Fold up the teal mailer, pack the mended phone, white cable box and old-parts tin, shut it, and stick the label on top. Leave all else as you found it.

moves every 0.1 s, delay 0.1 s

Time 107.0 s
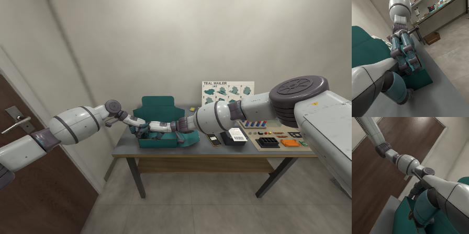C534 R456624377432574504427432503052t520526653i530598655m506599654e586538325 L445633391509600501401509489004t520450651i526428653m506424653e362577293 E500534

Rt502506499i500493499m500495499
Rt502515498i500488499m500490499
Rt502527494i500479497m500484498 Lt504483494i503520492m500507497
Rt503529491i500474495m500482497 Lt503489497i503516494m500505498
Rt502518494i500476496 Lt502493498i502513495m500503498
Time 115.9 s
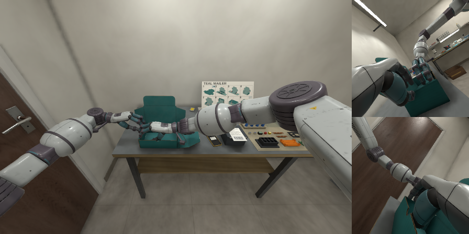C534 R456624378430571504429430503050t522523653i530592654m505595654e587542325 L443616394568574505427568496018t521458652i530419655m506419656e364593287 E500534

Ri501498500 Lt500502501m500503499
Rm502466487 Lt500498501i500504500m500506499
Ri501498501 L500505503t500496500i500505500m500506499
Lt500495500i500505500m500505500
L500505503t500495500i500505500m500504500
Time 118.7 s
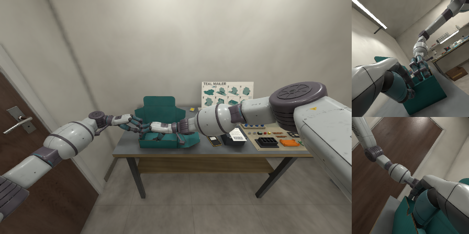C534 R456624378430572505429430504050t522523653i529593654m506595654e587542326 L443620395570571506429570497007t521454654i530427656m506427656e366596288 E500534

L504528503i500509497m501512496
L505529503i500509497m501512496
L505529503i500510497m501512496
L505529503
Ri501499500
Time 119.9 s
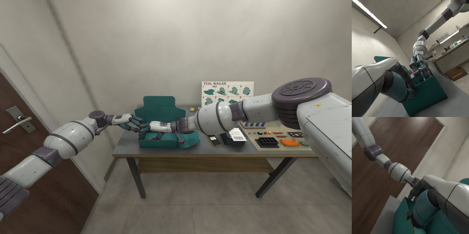C534 R456623377434575506425434507040t522523653i530591654m506577650e588538325 L444619394570572505428570497003t521454654i530430655m506430655e366595287 E500534

R497476501m499519508 L494494502499499502500t500499499m500509496e494491499
R499490500499500498500m499523509 L491492501e494491499
Rm500520506 L492493501t500495499i500501500m501503498
L496498500t500495499i500498501m500501499
Rt500499500m500506501 Lt500495498i500496501m500500499
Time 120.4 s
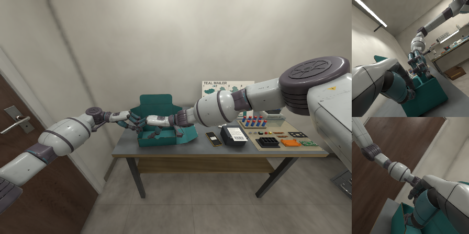C534 R455614376438578505422438509045t521524653i530592655m506587654e587527323 L442615394568573504427568496000t522457654i530439652m506437653e364592286 E500534

Lt500495498i500495501m500499499
Rt500498500 L500501500i500494501m500499499
Li500496502m500498500
Li500497501
R500503500 L500500498m500498501
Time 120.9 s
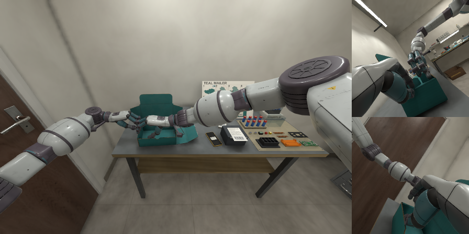C534 R455614376438579505422438509049t521523653i530592655m506593655e587527323 L441615394568573504427568496000t521453653i530431654m506433653e363592286 E500534

L501499497t500499500m500498501
Lt500502501m500498501
Rt500501500 L500500499m500498501
Lt500502501
hold
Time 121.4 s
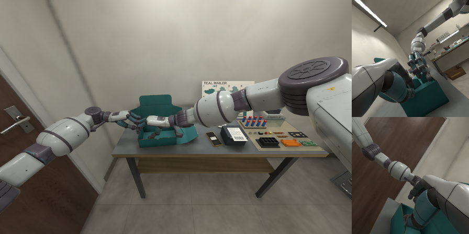C534 R455615376438578505422438509050t521522653i530592655m506593655e587527323 L441614393568573504427568496002t521453653i530430654m506431654e363592285 E500534

R504499501500499500500 L501501500500499501500t500503500i500498500m500497500
R522489505500495499500e506485496 L502501498499496504500t500506500i500494500m500494500
R540479510500492496500e513476492 L502500497499493508500t500509500i500491500m500491500
R550478512499494490500e518472489 L503499496499492510500t500511500i500489500m500490500
R552484513499498485500e517468487 L504499497498492510500t500511500i500489500m500489500
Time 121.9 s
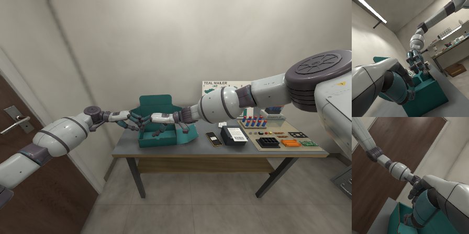C534 R464611378440580501420440504049t521523653i530592655m506593655e590522321 L442615392563577507423563491014t521459653i530425654m506424654e360590283 E500534

R551488514499501482500e513464486 L503500497498492510500t500511500i500489500m500489500
R549490514499503481500e510465486 L503501498498493510500t500511500i500489500m500489500
R550493514499504482500e512472486 L504507499497496514500
R552496514500503485500i500501500e517484487 L507511501496499517500
R555499516500502489500e524499488 L508513502496500518500
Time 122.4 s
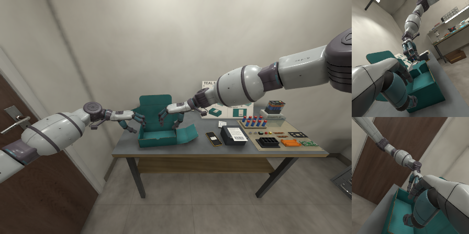C534 R492605384465594500406465506049t521523653i530592655m506593655e599506314 L443616391544589510414545479047t521475653i530408654m506408654e354582281 E500534

R556503516499502492500e529512489 L509515502495500518500
R556504515499502494500e532520489 L509514502495500518500
R554504514499502495500e532523488 L507512502496500517500
R554504514500502496500e530525488 L503507501498500511500
R554504514500501496500e524520489 L501502500
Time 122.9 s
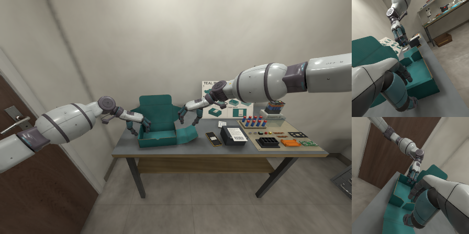C534 R521606392479598501403479510050t521523653i530593655m506593655e614513307 L446624392513599503404514476049t521477653i530407654m506407654e358574290 E500534

R554504514499501495500e520517489
R548503513499502495500e515512491
R530503508
R510501503500500499500
hold
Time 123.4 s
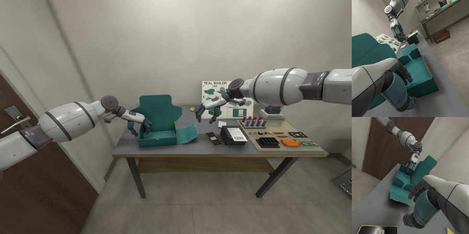C534 R547608398485599500402485513050t521523653i530593655m506593655e624521302 L446625392510599503403510476049t521477653i530407654m506407654e358573291 E500534

hold
hold
hold
L501499500
R500499500
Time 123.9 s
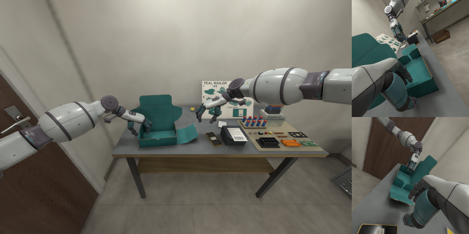C534 R547607398485599500402485512050t521523653i530593655m506593655e623521302 L446625392510599503403510476049t521477653i530407654m506407654e359573291 E500534

hold
hold
hold
R500511501500500497500 L503508502499501504500
R500521502500500495500 L506517505498502507500
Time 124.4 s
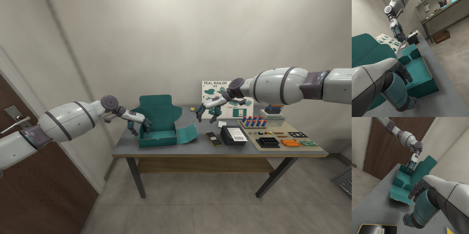C534 R547607398485599500402485512050t521523653i530593655m506593655e623521302 L446624392510599503403510476049t521477653i530407654m506407654e359573291 E500534

R500525503499500494500 L507521506497502509500
R500525503499500493500e490507509 L507519506498502509500
R500524502500500493500e492511508 L504513503499501506500e509497510
R500524501500500493500e493510507 L501508500
R498522502500500494500e489505508 L499508499i500499501
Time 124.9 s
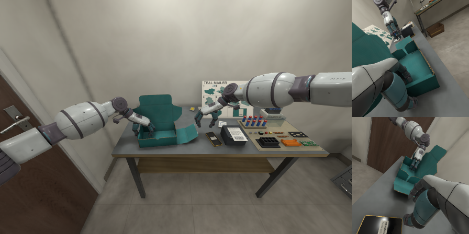C534 R547619398496600499401497512050t521523653i530593655m506593655e619524306 L449632394497600499402497479049t521477653i530408654m506407654e365572297 E500534

R494524502500500495500 L499510500
R489519502500500498500 L499510500
R482514500500500501500
R476507498500500507500 Li500497501
R471504497500499512500m500513503
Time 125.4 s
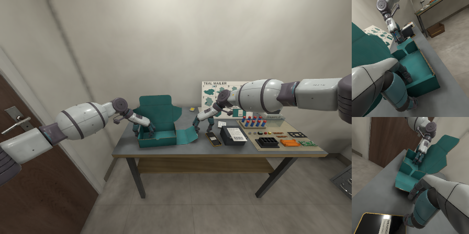C534 R544629400502600499401502513043t521523653i530591655m506582652e614528311 L449633395498600500402498479048t521477653i530410654m506407654e365573298 E500534

R473503497501498515500i500505500m500518504 Li500493502
R477504496501498517500i500508500m500522504 Li501491502m500499501
R480508497500498517500i500509501m500524505 Lt501495500
R482509498500499517500m500518503 Li501490501
R485496500501500519500i500499500m500507501 Lt501495499i501490501m500501500
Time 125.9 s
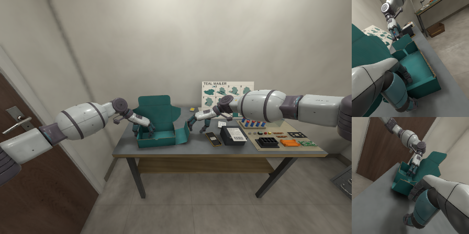C534 R533627398473596502405473512052t521523653i530594654m506598655e621542307 L448633395498600500402498479050t521479653i530411654m506406655e365573298 E500534

R486494498501500519500m500501500 Li500490501
R482493498501500520500m500497500 Li500490501
R474492498502500519500m500495499 Lt500496500i500489501
R463489498502500515500m500494499
R451487497501500509500m500495499e487510508 Lt500495500i500488501
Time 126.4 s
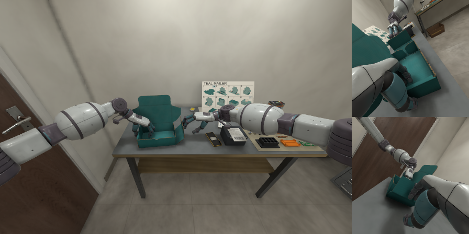C534 R521623397443582505419442511053t521523653i530593654m506601656e623560303 L448633395498600500402498479050t521478653i530410654m506406654e365573298 E500534

R444490496500500501500m500495499e481494515 Li499487501
R445494497499500494500m500496500
R463498499499500488500i500502501 Lt501494499i500488501
R483505500499500484500 Li500488501m500501500
R494506502499500483500
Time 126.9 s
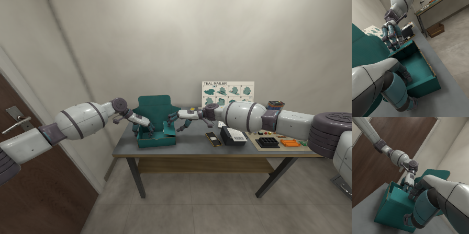C534 R497619396444583504418444510050t521523653i530593655m506594655e614555311 L448633395498600500402498479050t521478653i530407654m506407654e365573298 E500534

R495508502498500482500
R494508502498500482500i500499500 Li500490502
R494508502498500482500
R495509502498500482500
R495510503499500482500m500499500 Lt500495500
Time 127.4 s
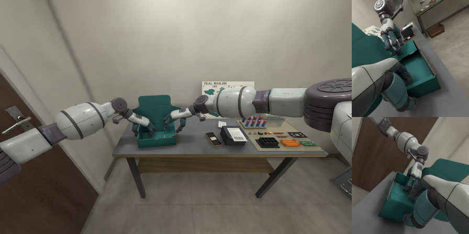C534 R495623396472596502405472512049t521523653i530593655m506594655e603535318 L448633395499600500402499479050t522477653i530406655m506408654e365573298 E500534

R495511503499500482500 Lm500499500
R496511502498500483500
R498508502499500488500e475484505
Rm500499499e489493502 Li500490500
hold
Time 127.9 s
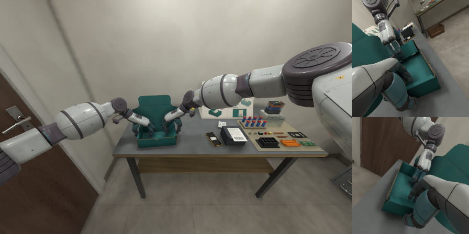C534 R494627396500600499401500512049t521523653i530593655m506593655e585520324 L448633395499600500402499479050t521477653i530406655m506407654e366573298 E500534

Li500491500
Lt500495499
R499502502500499501500t500502500i500496499m500500501 L501504500
R499504505500496505500t500505500i500493499m500500501 L499488500
R500506506501494507500i500494500m500501500 L498471500i500493501
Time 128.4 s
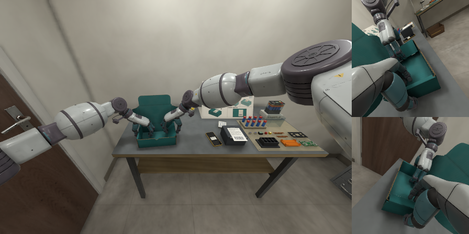C534 R494627396501600499401501511049t521524653i530592655m506594654e584519323 L448633394498600499402498479050t521476653i530405655m506407654e365573298 E500534

R502506503501496505500t500499500i500496500 L499459501t500498500i500504500e495480501
R502504500500498503500t501508499i500496499m500496499 L500458499t500499500i500508499e496480502
R502505499500499503500t501512497i500494498m500495499 L501458498500500499500t501500500i500508499e497483502
R503507500500499503500t501511498i500496499 L503464495500500496500t500502500e495489498
R503507500t501510498i500494499m500496499 L509471492501500492500t500503500i500502500
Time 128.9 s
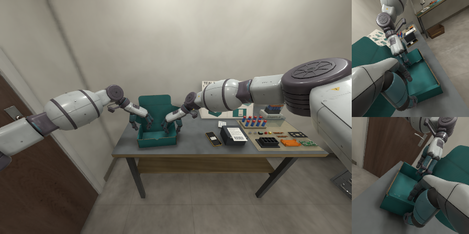C534 R494629397492600500400492505039t521529653i530585654m506591654e589528323 L447614394497600500402497479047t521473653i530405654m506407654e363565298 E500534

R503508500500499502500i500494499m500497500 L512482488502500488500t500503500
R503508499500499503500t500507499i500493499m500496500 L514493485503501486500
R503507499500499502500t500507499i500493499m500497500 L514500485503501486500
R503507499500498501500t501508499i500492499m500496500 L515504486503500486500
R502507500t501509498i500491498m500496499 L516505487503500485500
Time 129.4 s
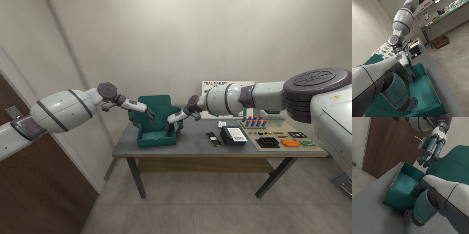C534 R495632397488599500401488503026t521537651i530581653m506586653e592533322 L454605387517598504403517480049t521477653i530407654m506407654e357568291 E500534

R503507499t501510498i500490497m500495499 L518506488503501485500
R503505499500499499500t501511498i500490497m500496499 L520507490503501485500e498520489
R503503499i500489498 L524509492503501486500
R502502499t501510497i500488497m500496499 L529510495503501486500
R502501499500499499500t501511497i500487496m500494499 L535510500502501486500
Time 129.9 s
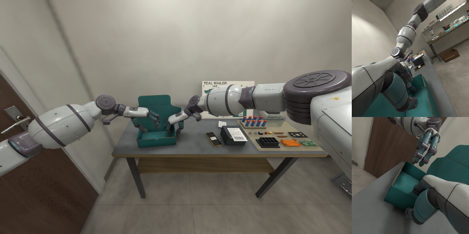C534 R496633397488599500401488502017t522542651i530578653m506582653e592534322 L466607381542591508411542483049t522477653i530407654m506407654e355578284 E500534

R503501499500499498500t501513497i500486496m500494499 L537512503502501487500
R502501500500499498500t501513497i499486496 L538513504502502487500e523531507
R501502500500500498500t501514496i499485495m500494498 L535516504503501488500
R501503500t501515495i499484495m500493498 L527524504502501491500
R501503500t501516495i500483495m500493498 L518525502501501494500
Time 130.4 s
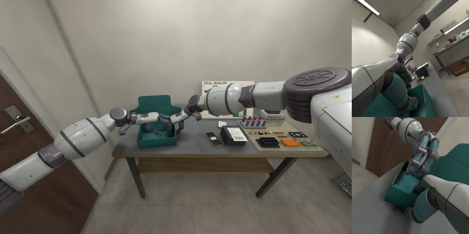C534 R497633397491600500400491501012t522545651i529575653m506579653e591532322 L485612382562578510423563487049t522477653i530407654m506407654e365594286 E500534

Rt501517495i500483494m501493498 L508516501
Rt501518494i500483493m501493497 L502505501
Rt501518494i500482493m501492497
Rt501519493
Rt501520493i499481493m500491497
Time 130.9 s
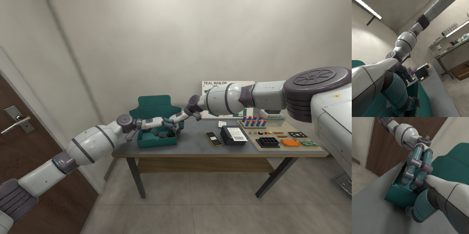C534 R498633397491600500400491501007t522547651i530573654m506576653e591532322 L490619382566574510427567488049t522477653i530407654m506407654e371602286 E500534

Rt501521492i499481492
hold
Rt501523491i499480491m500491496 L500500500
L501502499
L502506497
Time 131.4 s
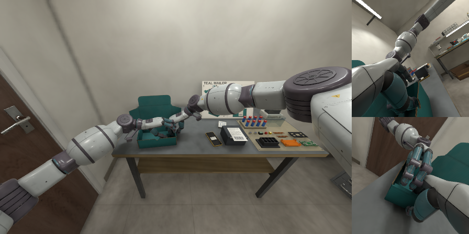C534 R498633397491600500400491501005t522547651i530571654m506575653e591532322 L490619382566574510427567488049t522477653i530407654m506407654e370602286 E500534

L502509497
L501509498
L500508500e501500500
L500509500m500501500
L500512500
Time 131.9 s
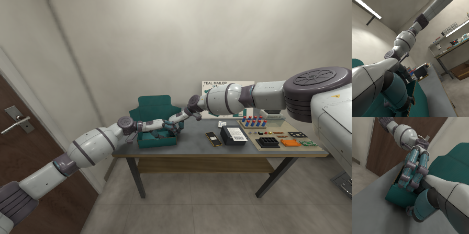C534 R498633397491600500400491501005t522548651i529571653m506575653e591532323 L491622381566574511427567488051t522477653i530406655m506405654e371603285 E500534

L499515500i500502500m500504500
L498518500i500504500
Rt501521492 L498520500499501502500m500508500
L499521500i500508500m500511500
Lm500516499
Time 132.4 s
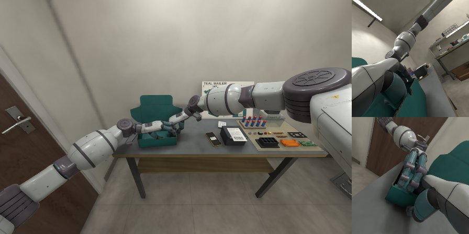C534 R498633397491600501400491501004t521548651i528570653m506574653e591533323 L489624382568572511429569490057t522477653i530402655m506397655e371606284 E500534

Lt500499500i500505499m500507499
Lt501486498i500512498m500508498
Lt502474494i500520496m500512497
Rt501516494i501487495m501494497 Lt502470492i500525496m501515498
Rt500510497i501490497m500496498 Lt502480494
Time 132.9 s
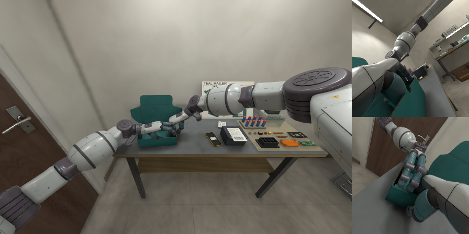C534 R498633397491600501400491501004t521548651i528570653m506574653e591533323 L489624382569571511429570490046t522464651i529400655m505395654e372607284 E500534

Rt499506498i501493497m500497498 Lt500496499i500521497m501512498
Rt499503499i500494498 Lt498530507i500506500m500511500
Rt499503499i500495498m500498499 Lm500512500
Rt500503500m500499500 Li501508500m500515500
Ri500496499 L501517501t499509501i501511500m500519499
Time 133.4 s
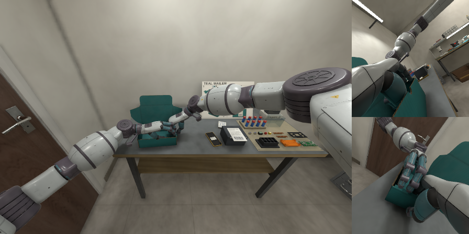C534 R498633397491600500400491501006t520545651i530569653m506573652e591533323 L489624382569571511430570490050t522469652i529400655m506396655e372607284 E500534

Rt501504499i500497499 Lt500504501i501512500m500521499
R500502502t502505499m500499500 L500502502500500500500i501513499m500523498
Ri500496499m500498500 Li501514499m500524497
Lt500499500i500510498m500520496
Lm500518495
